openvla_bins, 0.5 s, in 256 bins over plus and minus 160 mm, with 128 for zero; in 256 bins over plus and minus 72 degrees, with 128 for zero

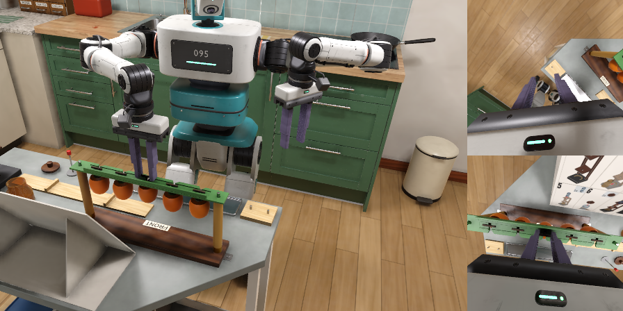R -227 47 1008, -3 84 53, -95 -19 24, 30. L 162 -42 1072, -4 85 53, -81 28 -51, 50. Base. Camera 806, 3 -85 -53

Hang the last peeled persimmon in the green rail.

128 131 127 128 128 128 85 128 128 128 128 128 128 99 128 128 128
